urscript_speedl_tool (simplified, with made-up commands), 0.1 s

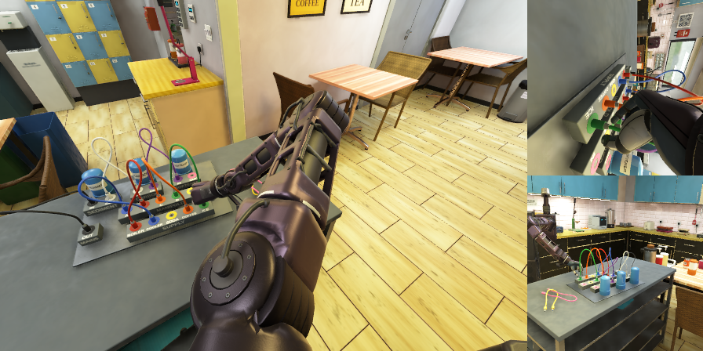R -202 518 472, -30 72 62, -90 0 -43, 12, tips 13 22 104, 13 56 105, 6 37 62, -8 34 56, -18 32 50. Base. Head -86 41. Camera 593, 0 66 75, 100 0 0

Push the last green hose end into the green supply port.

speedl(in_tool([0.000, 0.000, 0.000, 0.00, 0.00, 0.00]), a=5)
rq_move(217)
set_thumb([0.000, 0.000, 0.000])
set_index([0.000, 0.000, 0.000])
set_middle([0.000, 0.000, 0.000])
set_ring([0.000, 0.000, 0.000])
set_little([0.000, 0.000, 0.000])
set_base([0.000, 0.000, 0.00])
set_head([0.00, 0.00])
